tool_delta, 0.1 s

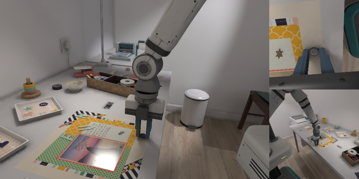R 42 347 459, 0 100 0, 97 0 -25, 20. Camera 1106, 2 39 92, 100 -4 0

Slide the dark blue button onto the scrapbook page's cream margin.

R500500502500500500496
